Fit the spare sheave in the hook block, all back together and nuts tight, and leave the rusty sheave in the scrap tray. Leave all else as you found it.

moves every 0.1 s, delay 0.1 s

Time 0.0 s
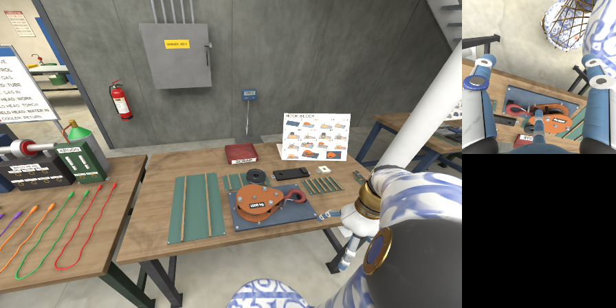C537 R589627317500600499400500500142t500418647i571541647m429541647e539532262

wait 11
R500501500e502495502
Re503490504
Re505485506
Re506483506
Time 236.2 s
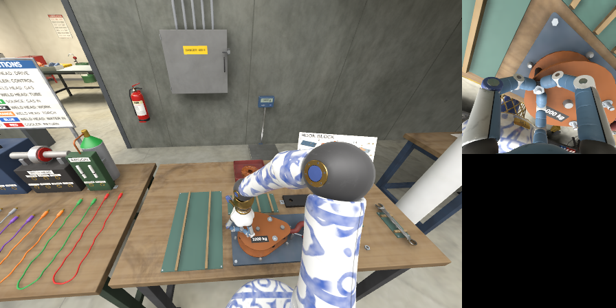C537 R514667348500600500598500517014t500486633i514503633m488512633e543543303

Ri475501482m516476480
hold
Rt500510493i481497487m515484486
R500499499t500503498i494500497m504494497
R500498499t500499500i501500500m499500500
R499495498t500498500i501501500m499501500
R499491498t500498500i502501500m498501500
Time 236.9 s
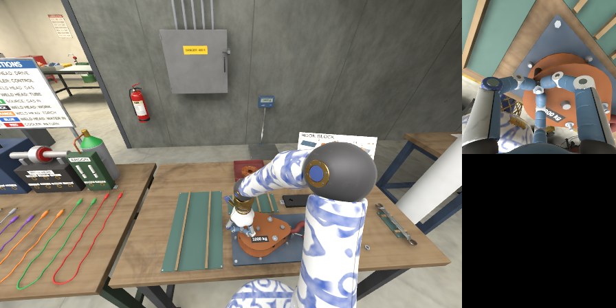C537 R514667348500600501598500521016t500485633i514504633m487512634e544543303

R500486498t500497500i503502500m498501500
R501485498t500495500i506505500m495501500
R500488498i504505500m496499500
R500492499i502504500m497498499
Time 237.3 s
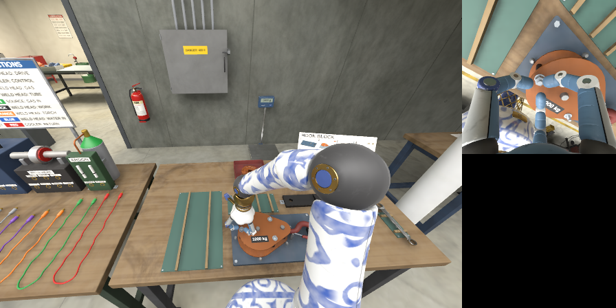C537 R513661347500600501598500521024t500480633i518507633m483513634e543540298

Ri500503500
hold
hold
R501499500
R505497499500498500500
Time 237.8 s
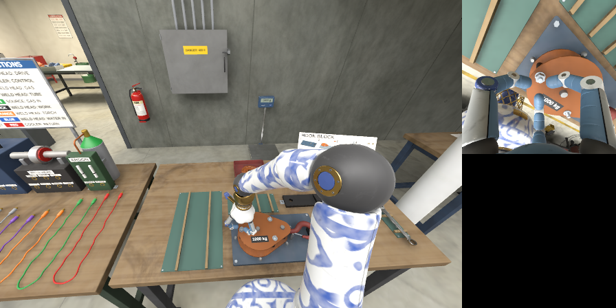C537 R513660347500600501598500521027t500479633i519511633m481511633e543539297

R511495498500497500500
R525496498500497500500
R538498498500497500500
R547499496499497500500
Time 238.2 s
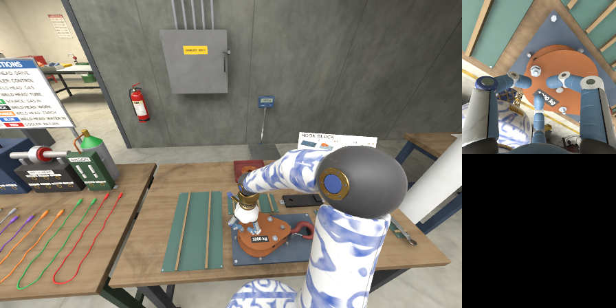C537 R519658346500600501597500524027t500479633i519511633m481511633e545538294

R552499496500497499500
R554500495500497499500e515498488
R555500495500497499500e517499490
R555500496
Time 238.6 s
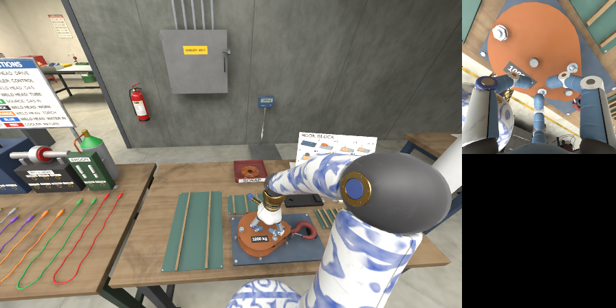C537 R540658344500600501596500529027t500479633i519511633m481511633e551537288

R554500496500498499500
R554499495499497499500
R554499495499497499500
R554500496500497499500
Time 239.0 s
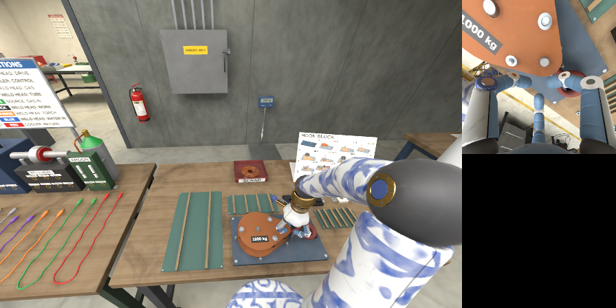C537 R564658342499600500595500532027t500479633i519511633m481511633e558537285

R554500496500497499500
R554499496500497499500
R554499496500497499500e525508497
R554499496500497499500e526510496
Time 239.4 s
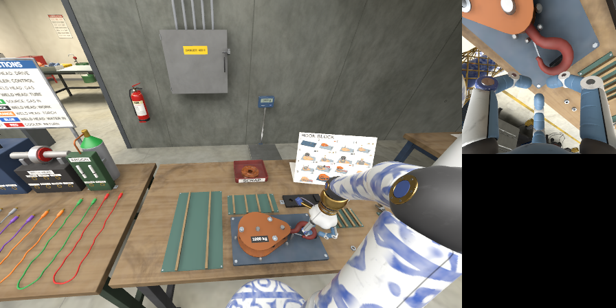C537 R587658340499600500593501537027t500479633i519511633m481511633e566540284

R554500496500497499500e525511498
R554500495500497499500e525512498
R553500495500498499500
R551506496500498499500
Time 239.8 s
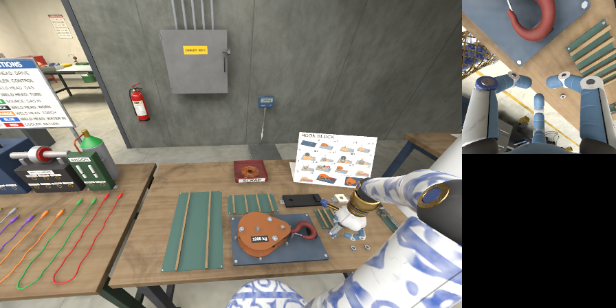C537 R610658338499600500591501541027t500479633i519511633m481511633e578544283

R546514497500497499500
R533524497500497499500
R520531499501497499500
R509528500501498499500
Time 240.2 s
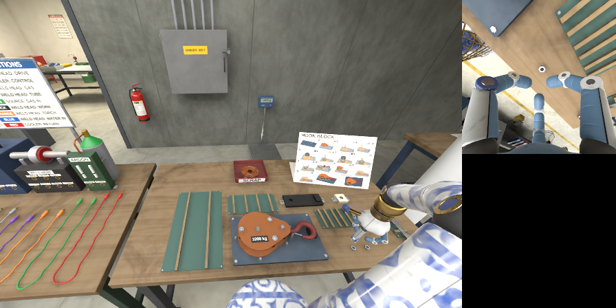C537 R629664336499600499589501545027t500479633i519511633m481511633e590552284

R502519500
R499509501
hold
R500500500
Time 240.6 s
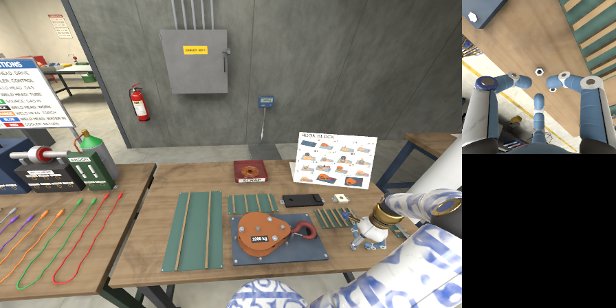C537 R632672336500600500589500546027t500479633i519511633m481511633e594557287

hold
R500500500
R500505500
R500511500
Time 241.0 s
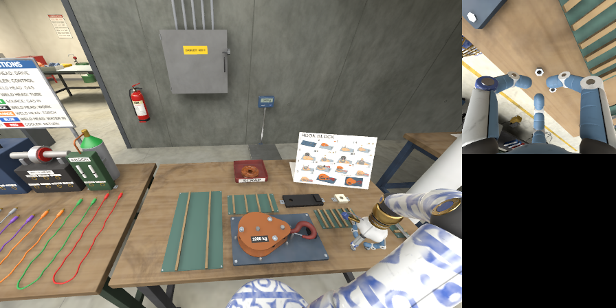C537 R632673336500600500589500546027t500479633i519511633m481511633e594557287

R500519500e509510503
R500523499
R500522499
R500517500
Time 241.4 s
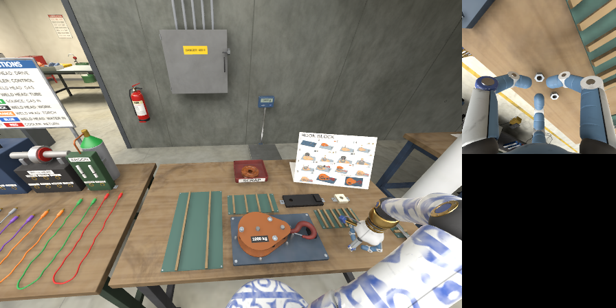C537 R632680336500600500589500546027t500479633i519511633m481511633e597561288

R500513500
R500509500
R500504500
hold
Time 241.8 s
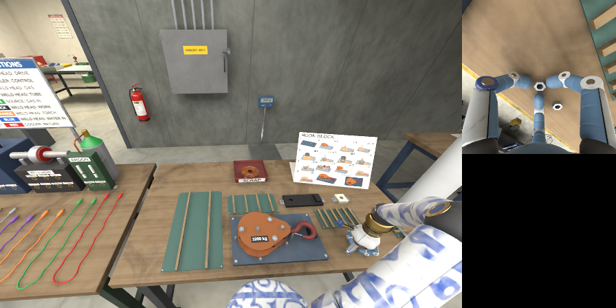C537 R632686336500600500589500546027t500479633i519511633m481511633e599564290

hold
R500500500t500503500i497498500m502498500
Rt500506500i495497500m504497500
hold
Rt500504500i495497500m505498500
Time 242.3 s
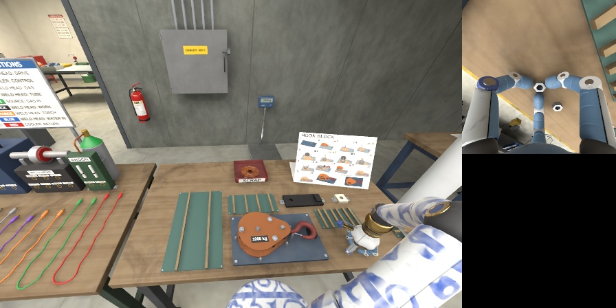C537 R632686336500600500589500546022t500481633i517509633m483510633e599564290

Rt500504500i495497500m505498500
Rt500504500i495497500m505498500
Rt500500499i497499498m502499499
Rt500503497i494497495m505497496
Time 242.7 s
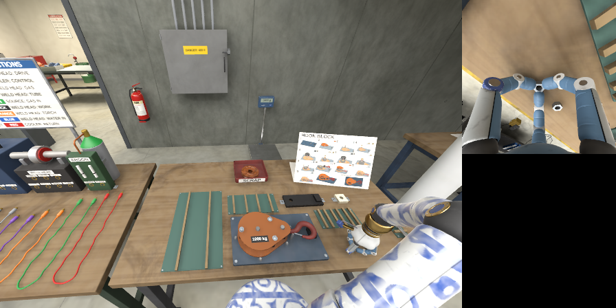C537 R632686336500600500589500546013t500486634i513507634m487508634e599564290

Rt500505495i491495492m508495493
Rt500506495m509495493
Rt500505497i493496495m507496495
Rt500503498i494497496m505497496
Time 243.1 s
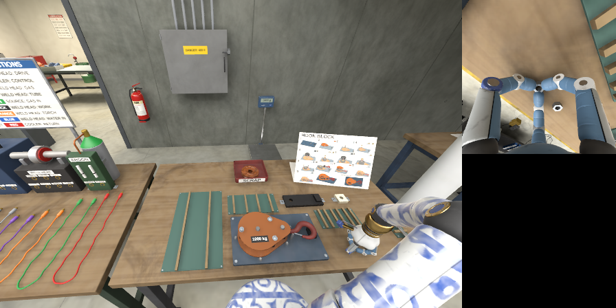C537 R632686336500600500589500546012t500486632i512506632m487507632e599564290

hold
hold
R500493500m506498497
R500483500500498500500
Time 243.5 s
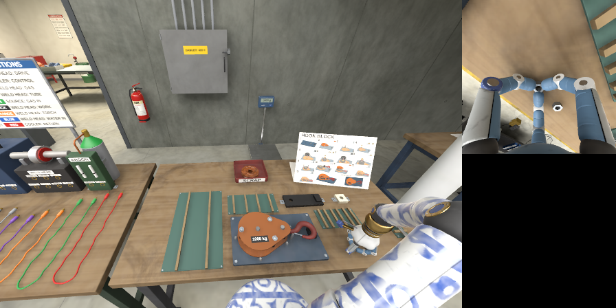C537 R632686336500600500589500546012t500486632i512506632m487507632e599564290

R499471500500492500500
R499462500500486500500
R498456500500481500500
R495455500499476500500t500505497i493496495m507496495e488482481
